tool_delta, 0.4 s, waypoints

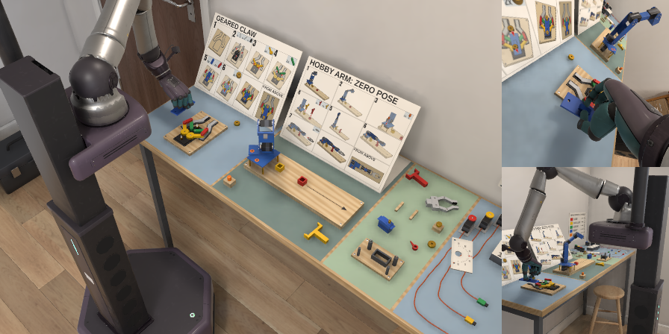R -282 1186 1467, 0 100 0, 79 0 -61, 2, tips 18 33 106, 18 56 108, 6 45 63, -10 43 56, -22 42 51. Base. Camera 1248, -2 72 70, 100 3 0

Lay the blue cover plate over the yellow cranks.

R441574503500500510498t500502498i501494496m500500500r500500500l501500500
